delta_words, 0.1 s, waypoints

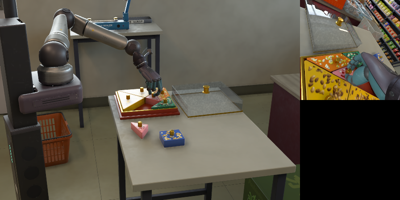R 13 731 1814, -2 100 1, 81 3 -59, 18, tips 14 31 124, 21 64 123, 5 64 122, -10 40 66, -21 39 60. Base. Camera 792, 0 39 92, 100 0 0

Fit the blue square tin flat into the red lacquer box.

R open 14t498492500i500506501m499506502l500500499 B500501500
